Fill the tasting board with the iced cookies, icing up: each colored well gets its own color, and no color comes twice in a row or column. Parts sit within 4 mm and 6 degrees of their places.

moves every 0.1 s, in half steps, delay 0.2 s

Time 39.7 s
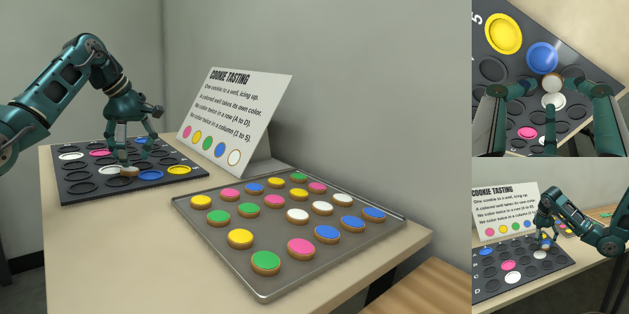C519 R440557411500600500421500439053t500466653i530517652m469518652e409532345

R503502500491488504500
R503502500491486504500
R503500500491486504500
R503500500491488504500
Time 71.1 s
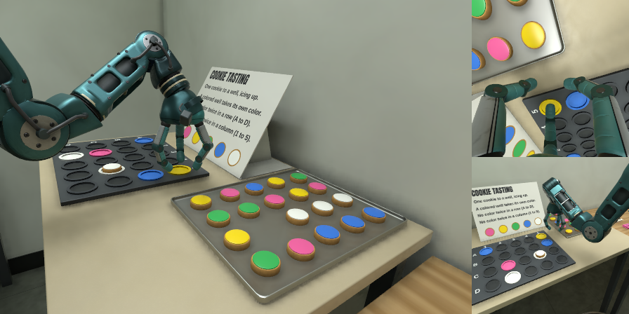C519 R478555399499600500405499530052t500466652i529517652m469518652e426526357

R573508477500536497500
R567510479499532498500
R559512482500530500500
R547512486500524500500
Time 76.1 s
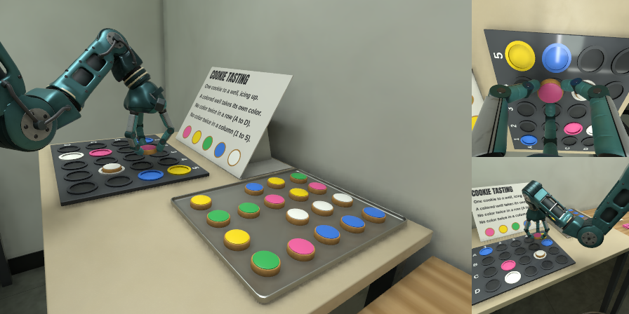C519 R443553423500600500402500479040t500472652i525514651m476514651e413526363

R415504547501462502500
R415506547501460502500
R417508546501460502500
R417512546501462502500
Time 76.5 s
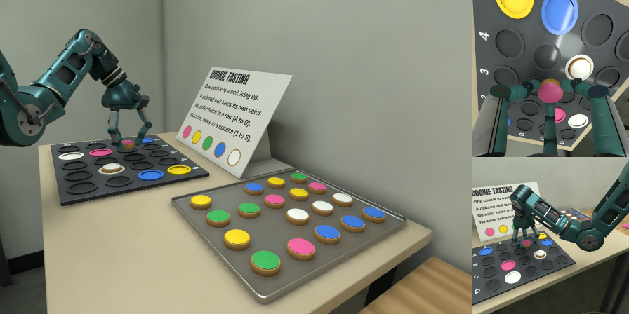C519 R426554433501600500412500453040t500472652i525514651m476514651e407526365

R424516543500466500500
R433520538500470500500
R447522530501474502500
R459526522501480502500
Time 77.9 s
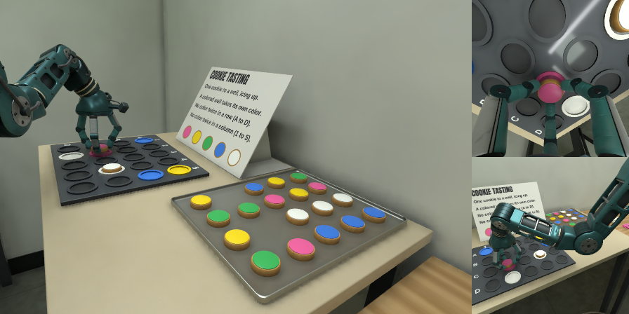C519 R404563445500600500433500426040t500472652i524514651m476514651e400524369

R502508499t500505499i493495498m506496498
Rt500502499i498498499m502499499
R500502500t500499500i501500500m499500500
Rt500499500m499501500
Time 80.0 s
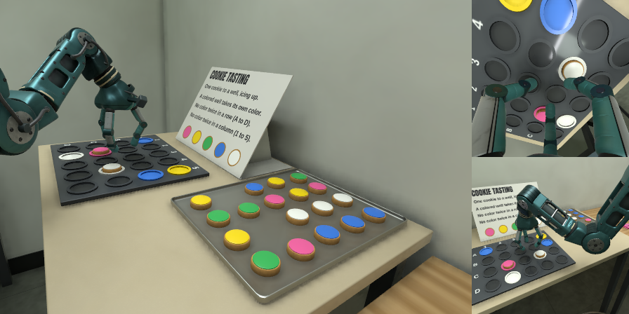C519 R430554425499600501413500451052t500466652i530517652m470517652e408528359

R593502427499536498500
R591504428499534498500
R591506428499534498500
R591508428499534498500
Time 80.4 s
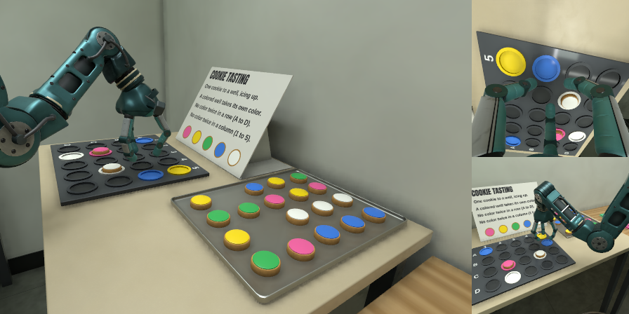C519 R452554408500600500403500478052t500466652i530517652m470517652e414530351

R592508430499536498500
R592510430499536498500
R584512436499532498500
R572512443499526498500
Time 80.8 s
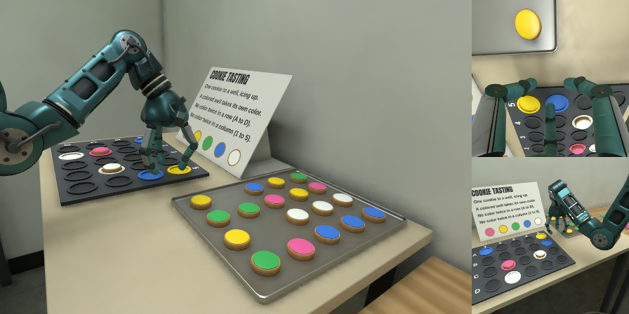C519 R470555394500600500400500502052t500466652i530517652m470517652e419530348

R558514454499522498500
R546514465499518498500
R530512480499512498500
R516510488
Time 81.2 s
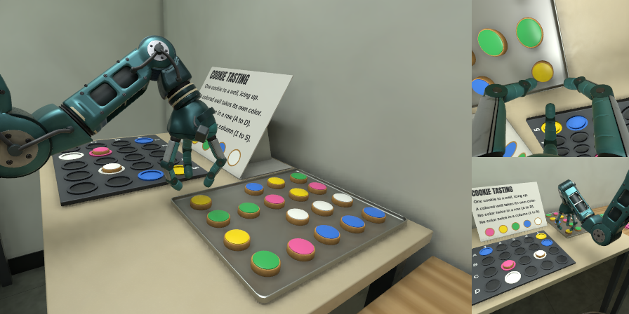C519 R484558383499600500402499521052t500466652i530517652m470517652e424530346

R506508495
hold
hold
hold
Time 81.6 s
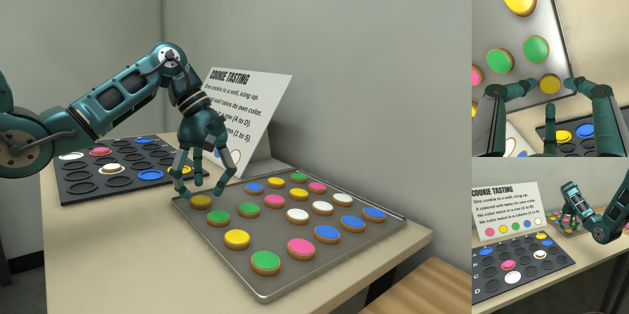C519 R488560380500600500403500524052t500466652i530517652m470517652e425530346

hold
R499514498
R499530498
R499532498
R500524500t500502501i498499500m502499500
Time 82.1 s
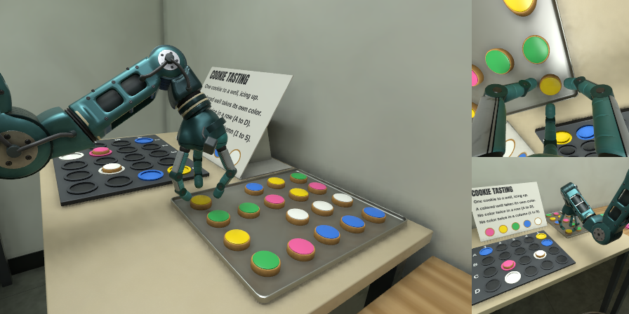C519 R488563380500600500403500524052t500466652i530517652m470517652e424530345

R500514500t500504501i496497500m504497500
Rt500504500
Ri499499500m502499500
R501500502t500505499i495497499m505497499
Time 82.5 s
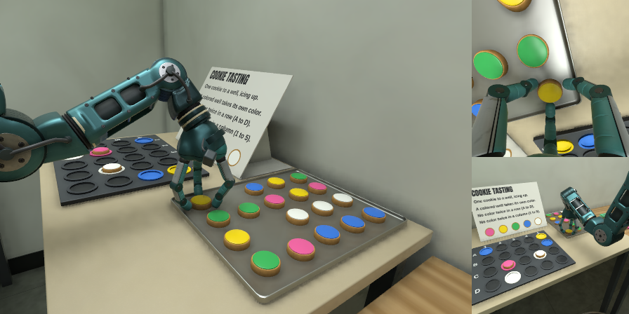C519 R487567380500600499403500524045t500469653i527515652m473515652e423530344

Rt500508498i491495497m509495497
Rt500509497i489494496m511493496
hold
R500498500m510494496
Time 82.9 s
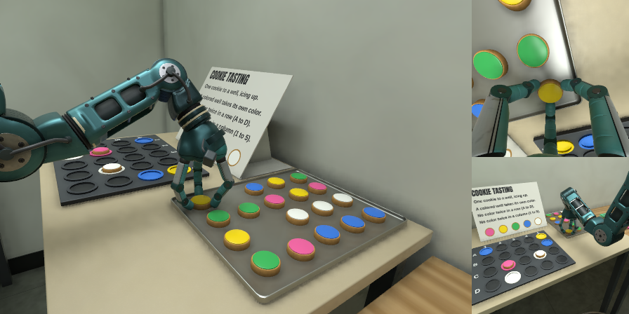C519 R488567380500600500403500524040t500472652i524514652m475514652e423530345

R500488500
R500478500
R500468500
R499466498500502500500
R500476500
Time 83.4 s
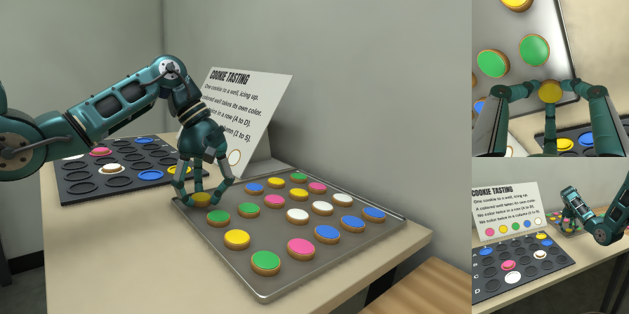C519 R488564380500600500403500524040t500472652i524514652m475514652e424530345

hold
hold
hold
R496490508500496500500
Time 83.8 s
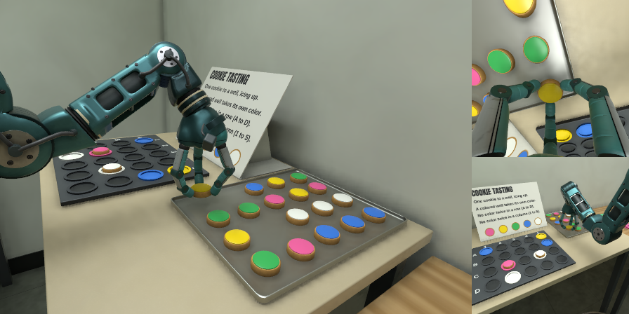C519 R488560380500600500403500525040t500472652i524514652m475514652e425530346

R490480520500492500500
R480474540500486500500
R469476559501480502500
R461478580501472502500
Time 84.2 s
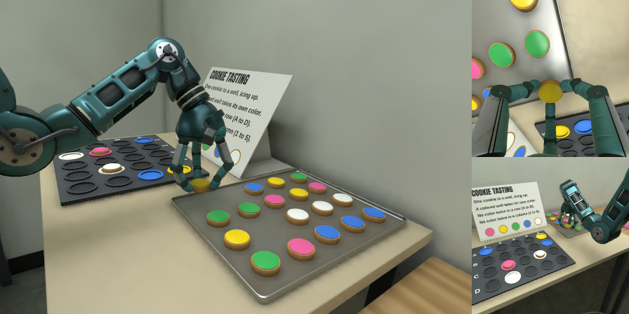C519 R486557384500600500402500520040t500472652i524514652m475514652e425529348

R454484595500468500500
R451494600500466500500
R452502599500466500500
R456514591501468502500
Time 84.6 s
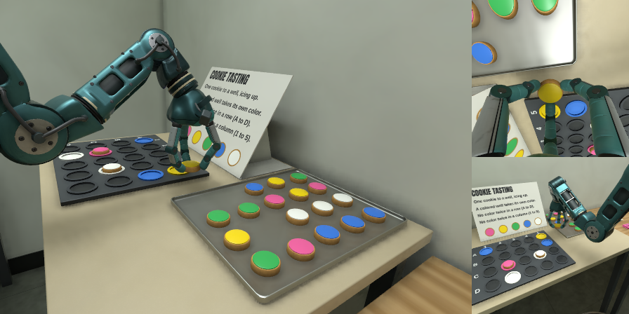C519 R477553402500600500400500499040t500472652i524514652m475514652e424527356

R463522576501474502500
R474532555501482502500
R482536536502488499500
R491532517
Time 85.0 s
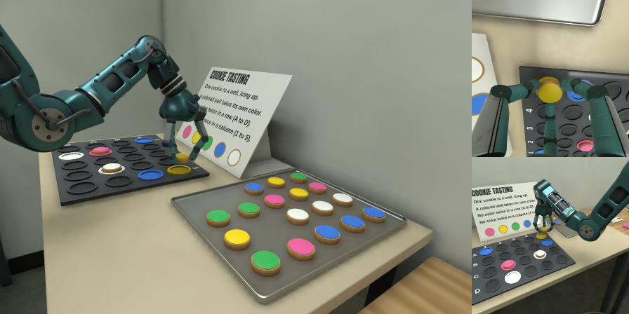C519 R469558418500600499402500480040t500472652i524514652m475514652e423525362

R496522505503496500500
R500510500
hold
hold
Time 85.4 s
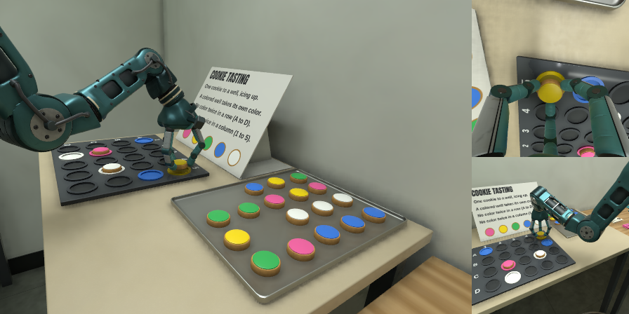C519 R468563421500600500403500476040t500472652i524514652m475514652e421526361

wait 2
R502502499
R502504496
R502508496
R502508499499500498500t500506498i493496497m507495497
Rt500502499i498499499m503498499
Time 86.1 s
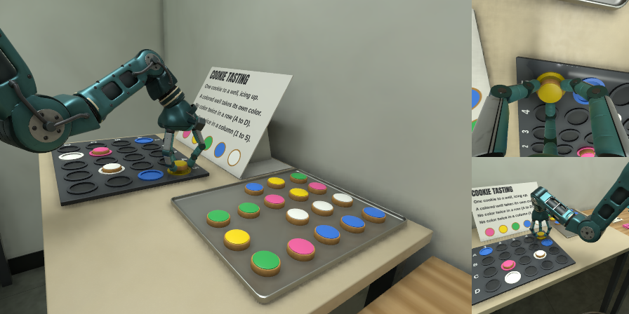C519 R468563420500600500403500476040t500472652i524514652m475514652e421526360

R500502500t500499500i501500500m499500500
Rt500499500i501501500m499501500
Rt500498500i501501500m498501500
Rt500498500i502501500m498501500
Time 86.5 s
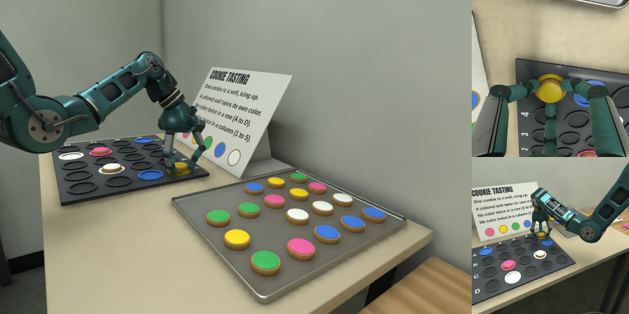C519 R468564420500600500403500476043t500470652i525515652m474515652e421526360

Rt500498500i502501500m497501500
Ri502501500
Rt500498500i503502500m496502500
R500498500i504502500m496502501
R500492500i502501500
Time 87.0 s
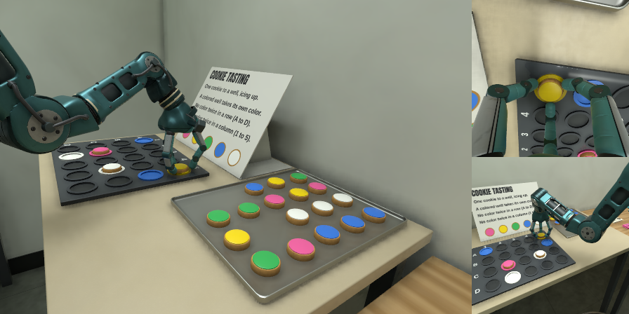C519 R468564420500600500403500476047t500468652i527515652m473516652e421526360

R501482502t500499500m499500500
R503474500
R514466495
R531462484500498500500
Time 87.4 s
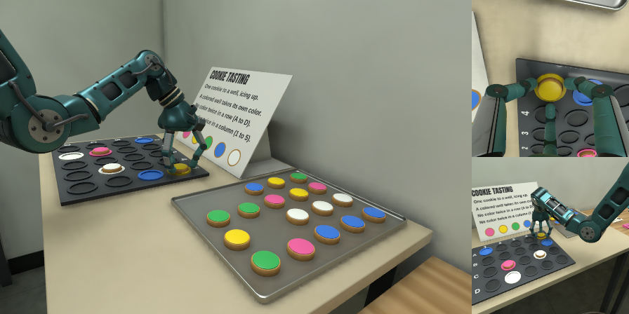C519 R468562420500600500403500476053t500466652i530517652m469518652e422526361

R560466470500496500500
R583476457500494500500
R598486450500494500500
R601496448500492500500
